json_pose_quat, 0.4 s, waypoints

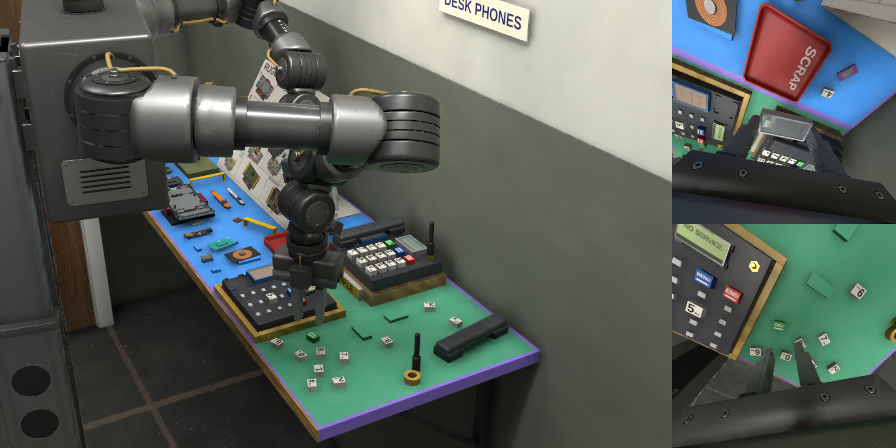R 351 -157 69, 1 0 -100, 82 -58 0, 28. L 461 155 107, 11 -25 -96, 92 40 0, 65. Base. Camera 27 -1367 881, 26 85 -45, 96 -30 0
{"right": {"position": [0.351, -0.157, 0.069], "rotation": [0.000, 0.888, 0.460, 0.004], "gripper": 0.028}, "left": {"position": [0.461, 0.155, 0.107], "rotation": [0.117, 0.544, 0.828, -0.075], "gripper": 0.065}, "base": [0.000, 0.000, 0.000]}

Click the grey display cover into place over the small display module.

{"right": {"position": [0.363, -0.255, 0.059], "rotation": [0.001, 0.787, 0.617, 0.002]}, "left": {"position": [0.399, 0.090, 0.107], "rotation": [0.084, 0.786, 0.602, -0.110], "gripper": 0.055}}
